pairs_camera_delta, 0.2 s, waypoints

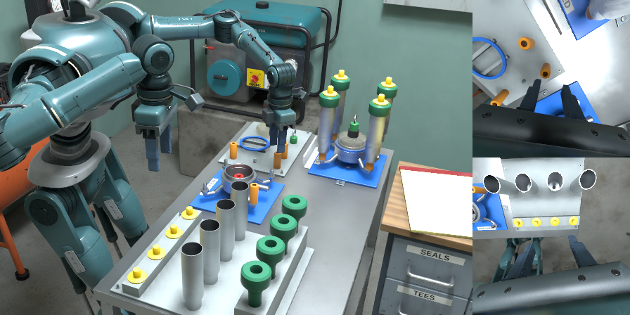R -151 -3 1030, -1 87 50, -20 49 -85, 62. L 116 -36 1476, -2 87 49, 38 46 -80, 38. Base. Camera 783, 2 -87 -49

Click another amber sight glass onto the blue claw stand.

R: position x=+0 y=+0 z=+0 | L: position x=+6 y=+1 z=+21 rotation rx=+0.2 ry=+0.0 rz=+0.0
